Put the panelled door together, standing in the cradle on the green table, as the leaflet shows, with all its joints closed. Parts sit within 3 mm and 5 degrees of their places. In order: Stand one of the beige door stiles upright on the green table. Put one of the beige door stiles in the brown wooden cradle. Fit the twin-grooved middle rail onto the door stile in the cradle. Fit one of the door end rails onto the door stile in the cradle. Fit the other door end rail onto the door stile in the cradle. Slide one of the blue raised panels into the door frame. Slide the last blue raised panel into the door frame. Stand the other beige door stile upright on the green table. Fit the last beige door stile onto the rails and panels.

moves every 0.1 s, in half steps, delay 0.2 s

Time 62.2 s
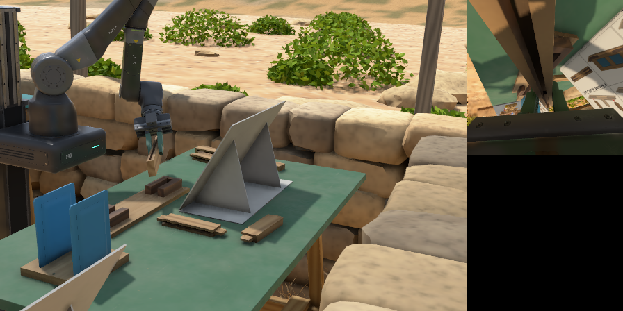C516 R446629687510566425598480495020e443500733

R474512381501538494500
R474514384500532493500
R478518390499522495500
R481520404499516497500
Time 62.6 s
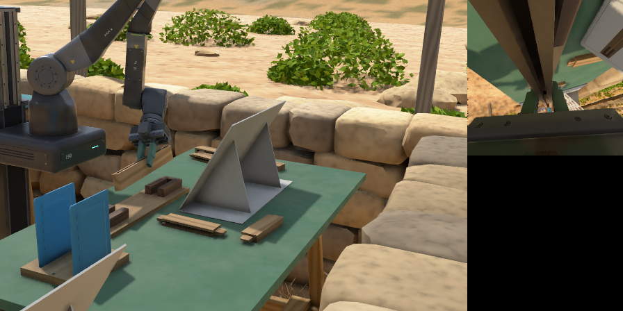C516 R441631661491567426591475467020e447502704

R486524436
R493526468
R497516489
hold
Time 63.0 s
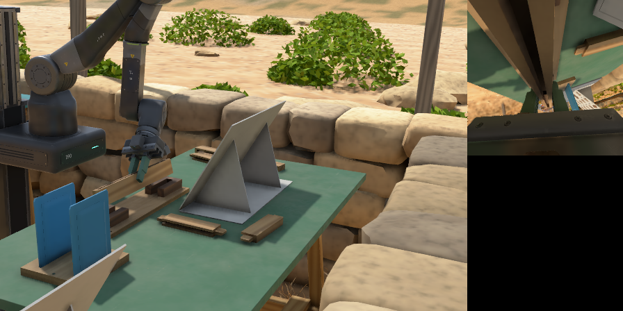C516 R438637646487567427588474461020e448507685

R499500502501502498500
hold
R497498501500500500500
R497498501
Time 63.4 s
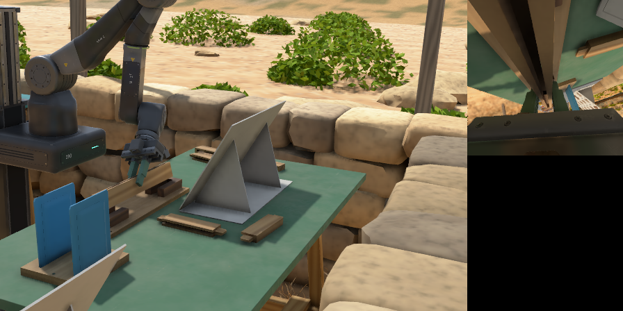C516 R438638646487567427588474460020e448508685

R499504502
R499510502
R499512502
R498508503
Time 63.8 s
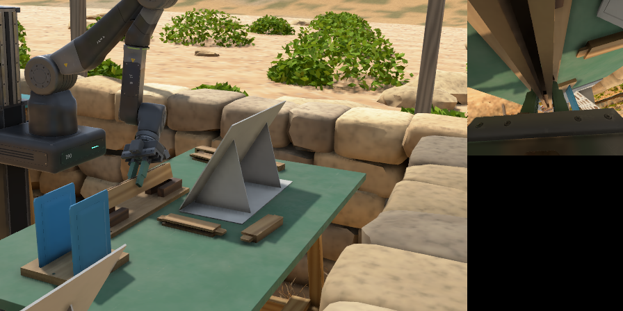C516 R438639646487567427588474460020e449509684

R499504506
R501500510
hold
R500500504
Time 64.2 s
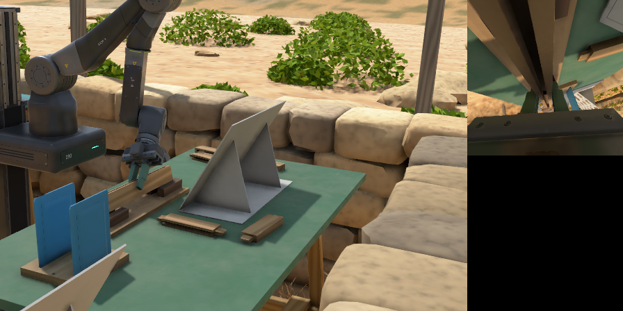C516 R438640647487567427588474460020e450511685

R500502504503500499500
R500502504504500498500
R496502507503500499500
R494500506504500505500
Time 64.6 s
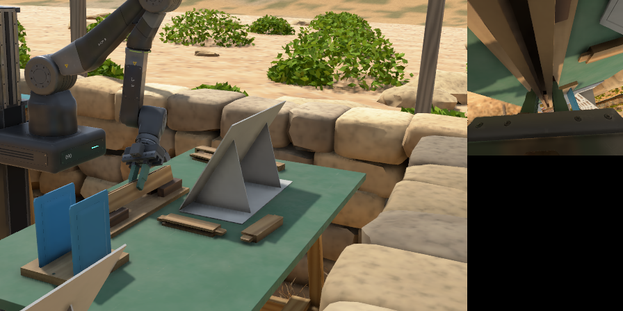C516 R438641647487568428588474460020e450511684

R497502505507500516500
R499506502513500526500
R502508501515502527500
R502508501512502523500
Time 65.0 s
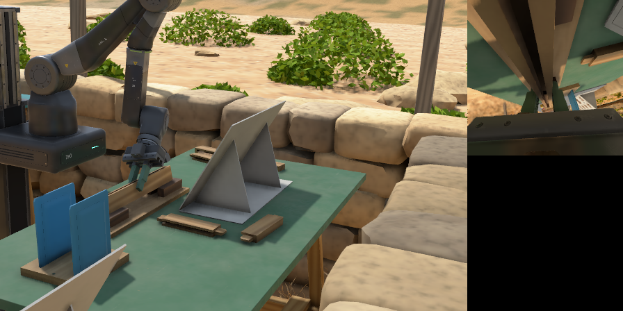C516 R438642647480570431590486459020e451511687

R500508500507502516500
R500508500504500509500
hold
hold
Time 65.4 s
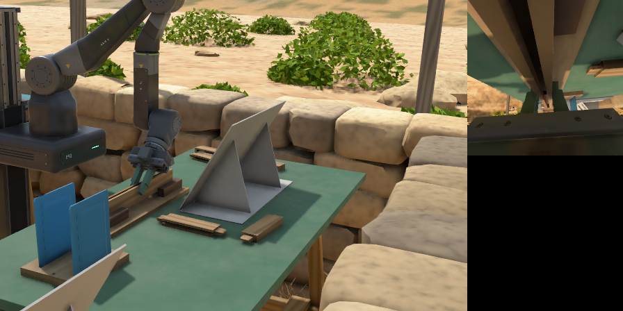C516 R439644647471571436591500458020e452512689

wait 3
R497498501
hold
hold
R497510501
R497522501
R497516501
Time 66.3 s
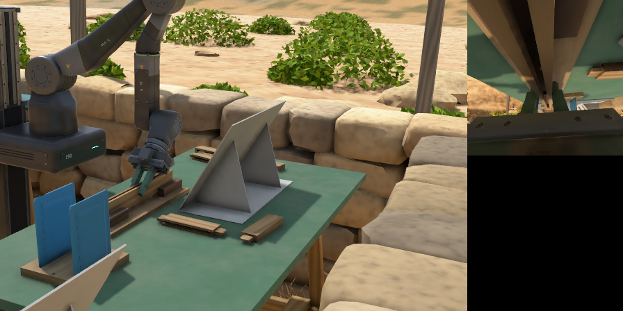C516 R439644647471571436591500459020e453513688

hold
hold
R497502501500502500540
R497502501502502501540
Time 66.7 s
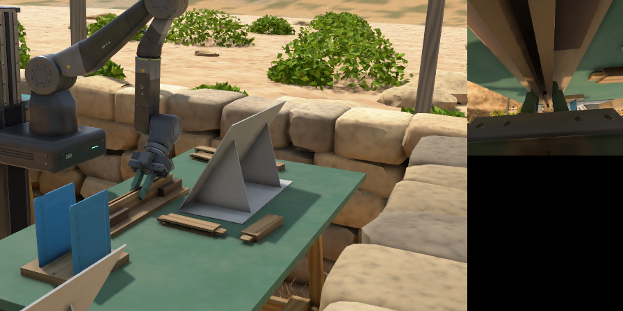C516 R439647647471570435591500459020e454515688

R497502501502502501540
R497502501501502498540
R497502501501502498540
R500500500500500500532
hold
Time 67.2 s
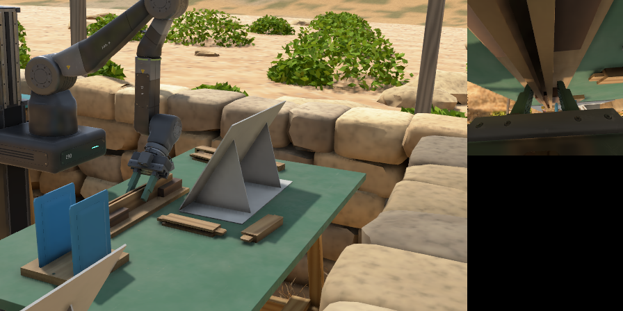C516 R439647647471571436591500458060e454515687

hold
hold
hold
R497494501
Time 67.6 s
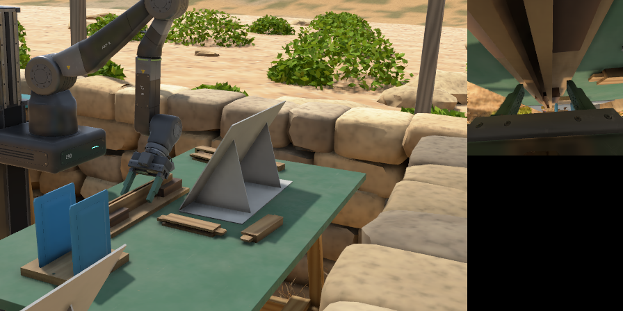C516 R439647647471571436591500458073e454516688

R499476502
R502456508
R507438525500494500500
R512430544499488502500
R523446576497476501500
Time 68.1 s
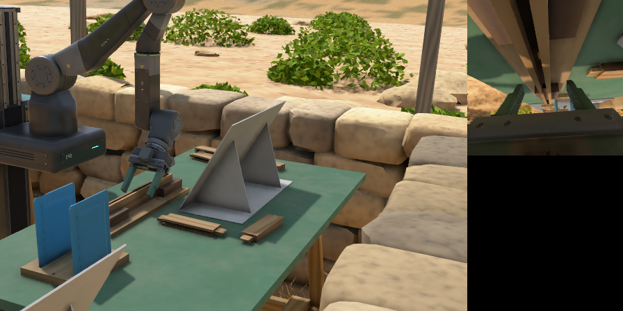C516 R440641648471571436591500459073e450507693

R532468604495464501500
R537482616495460501500
R538488619495460501500
R538492619496460500500
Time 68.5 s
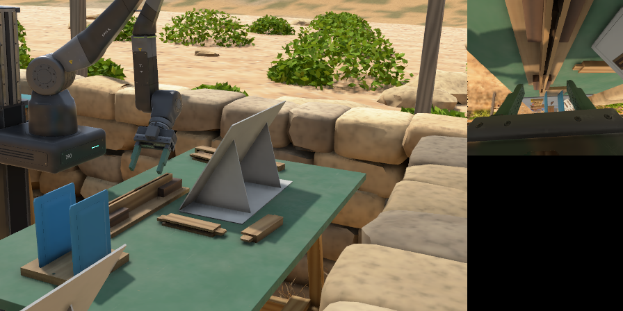C516 R446630667485569429598500479073e446500716

R538496619496458500500
R538502619496458500500
R539506621496460500500
R539508621497460498500
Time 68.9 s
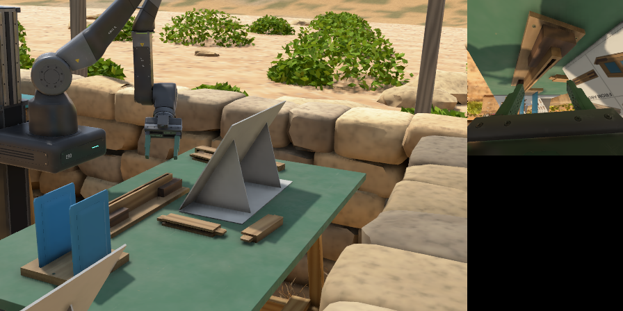C516 R454629693508566425599500511073e441501742

R537510620497458498500
R540514620495458497500
R540518620495460497500
R537522620497460498500
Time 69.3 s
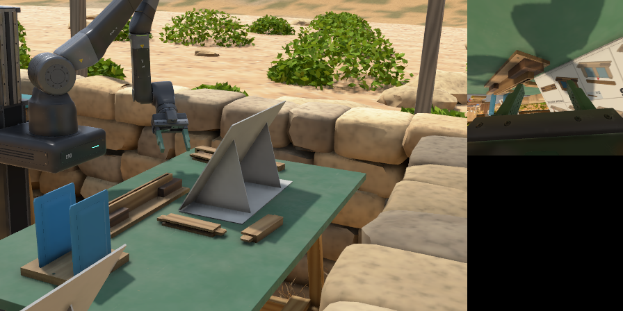C516 R463631720532563429591500541073e434505762

R535526619498460496500
R535526612498462496500
R532526601498466496500
R523522576499474497500
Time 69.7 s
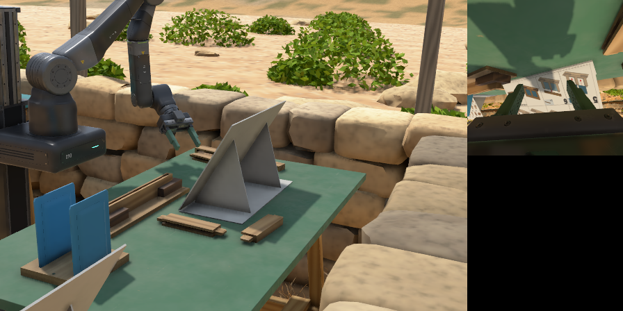C516 R471636747553559440575500566073e429513776

R516514548501482498500
R508506523
R501502505500498500500
hold
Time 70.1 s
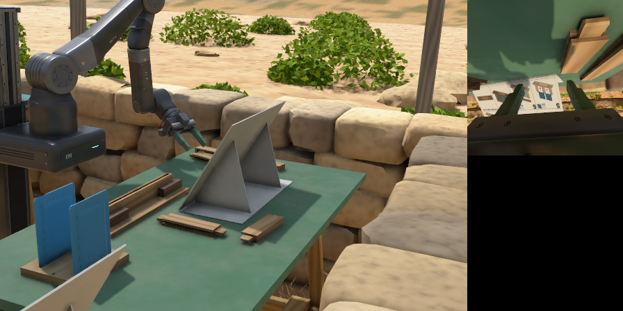C516 R476640763564557449562500578073e428517781

hold
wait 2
R500500496
hold
hold
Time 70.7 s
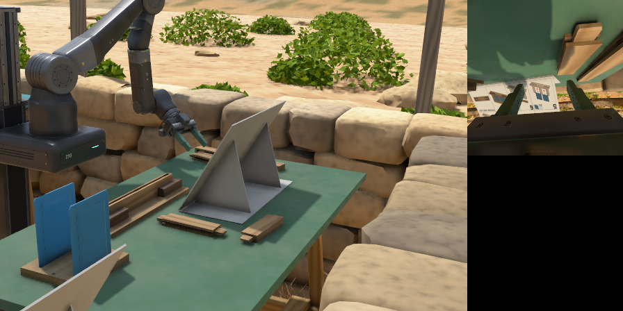C516 R476640763564557449562500578073e428518781

hold
R509486501
R525474505
R548480509
R565498515
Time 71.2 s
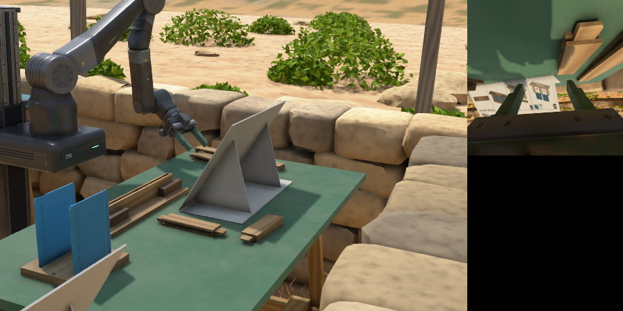C516 R478639763564557449562500578073e428516779

R563528515
R547552511
R527556506
R511548502
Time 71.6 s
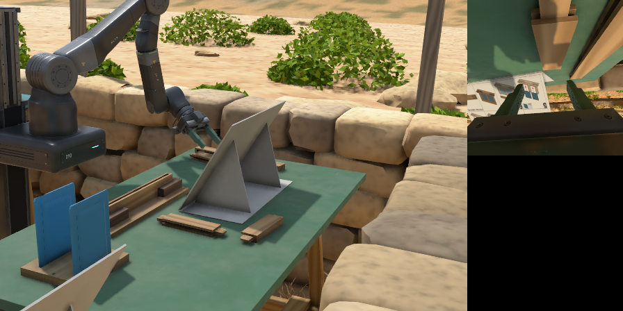C516 R491641766564557449562500578073e435523779

R502538501
R498532499
R498518499
R498504499
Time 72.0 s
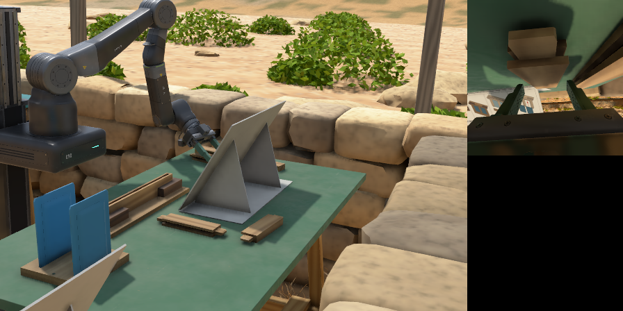C516 R493652767564557449562500578073e438532781

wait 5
R498498499
hold
hold
R498498499500500500460
R498498499500500500460
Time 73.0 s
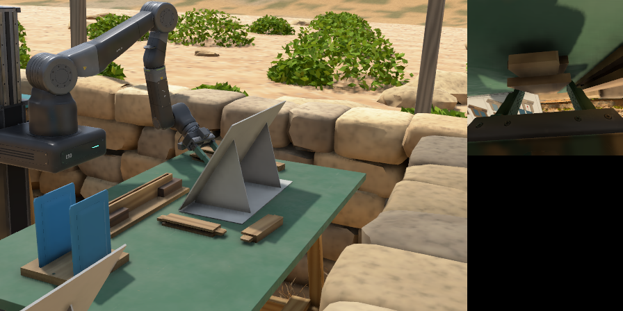C516 R493653767564557449562500578073e439532781

R498498499500500500460
hold
R500500500500500500460
R498500499500500500490
R499488497500500500490
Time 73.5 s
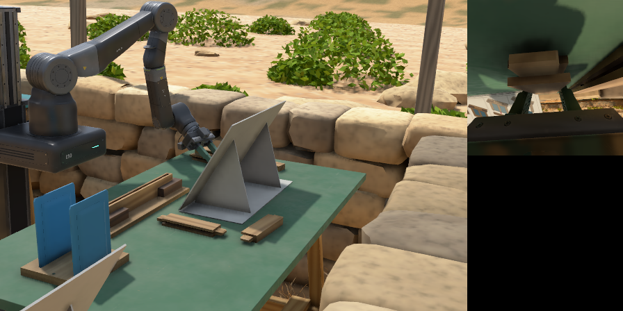C516 R493653767564557449562500578045e439532781

R496468495502502501490
R489450480503516506500
R476442454503534515500
R463440435506548522500
R455444426511556525500
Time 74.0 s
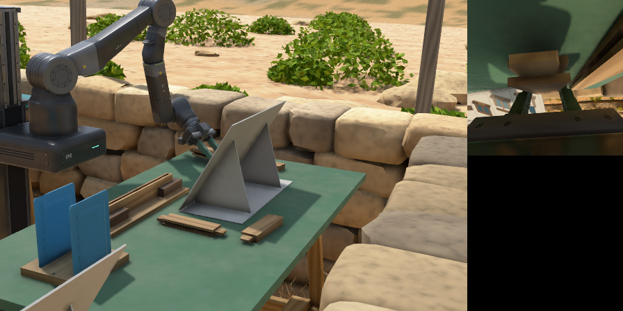C516 R491646764557561445568502573045e435522778

R452450424517558526500
R451454425520558525500
R451456428524558523500
R453456429528558519500
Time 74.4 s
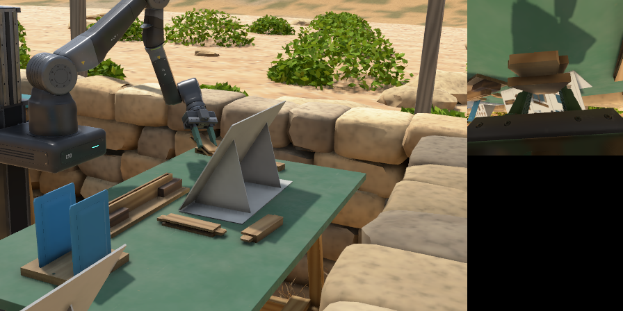C516 R482634748520574436591511541045e433508766

R455458430531558513500
R457460431533558510500
R457464431535556507500
R458466432537556500500
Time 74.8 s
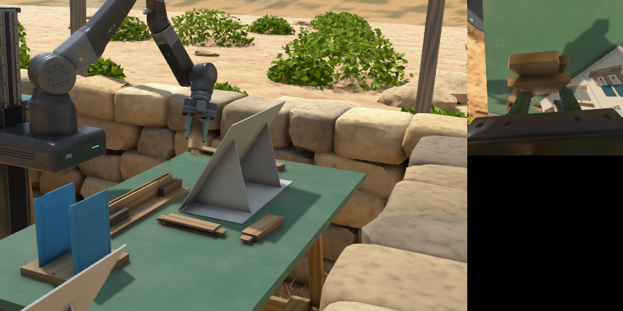C516 R472625733485587454598518502045e432495747

R463468432534556494500
R465470432532556488500
R465472432532554484500
R468476431530554480500
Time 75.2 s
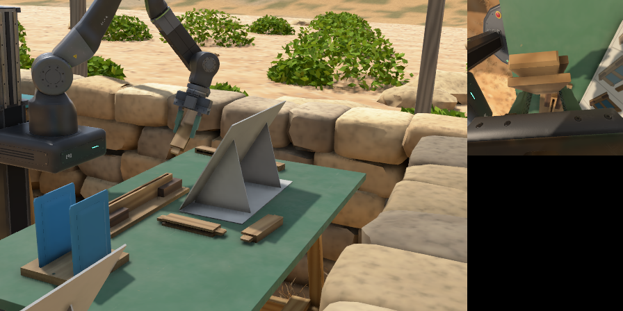C516 R464618718474596488592520466045e426484725

R472478428525554477500
R473482427519556474500
R471484426516556472500
R472488424512556470500
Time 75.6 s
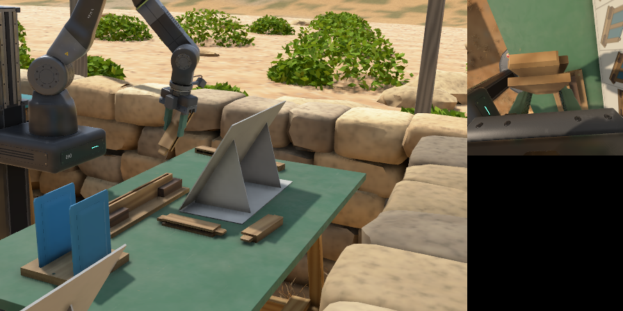C516 R458613702492598517574517435045e414477708

R474490421508556470500
R475492419503558471500
R474496416499558474500
R473500415496558475500
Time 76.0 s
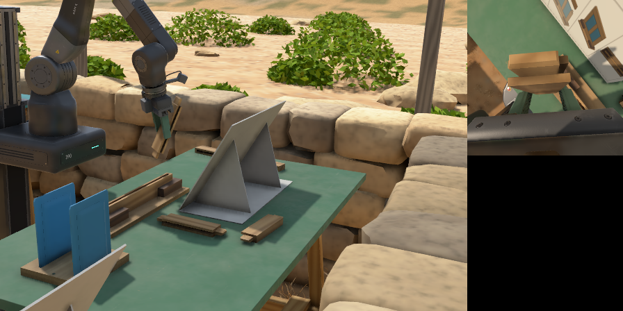C516 R452611685524595522542511410045e403473698

R471504414495560476500
R469506413491562479500
R470510416491560483500
R471512421492556486500
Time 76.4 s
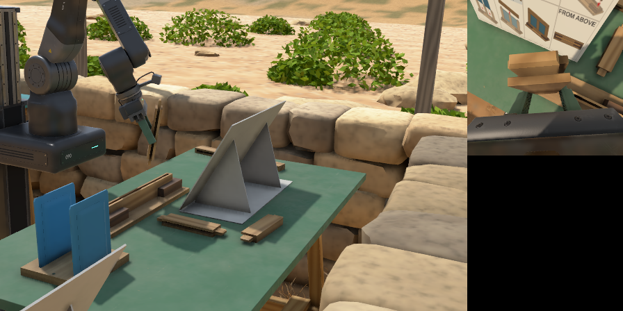C516 R446612665548588503499504400045e397472689

R476516438494544490500
R484524463497528494500
R494520483498514496500
R500508493
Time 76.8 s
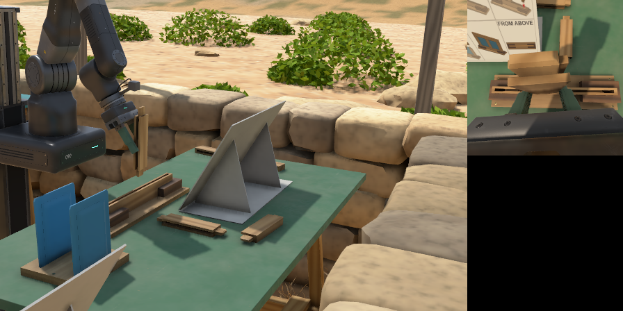C516 R440615650552583479462500408045e396475677

hold
hold
hold
hold
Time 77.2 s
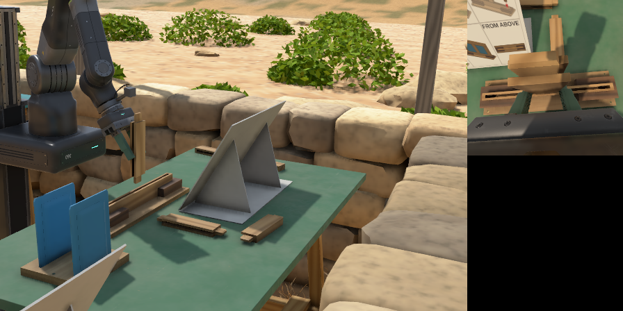C516 R440617648552582476458500409045e396476674

hold
R500500504
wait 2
R499498502
hold
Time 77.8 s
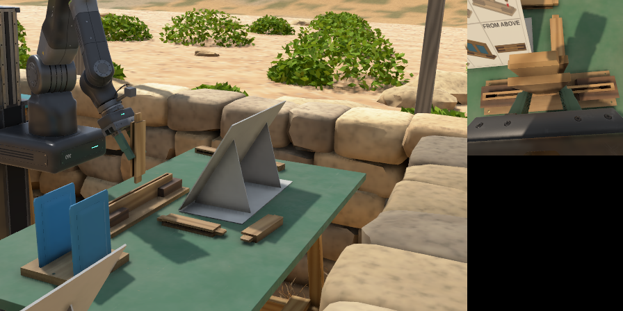C516 R440618649552582477459500409045e396476674

R501506503
R503522502
R503528499
R501520498
R499514502
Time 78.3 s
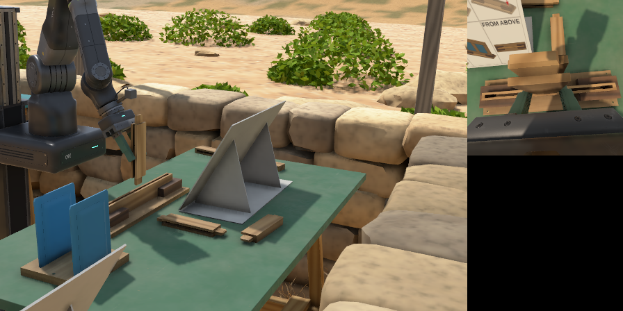C516 R441621649552582476458500409045e398480668

R498514503
R499514502
hold
R502514501
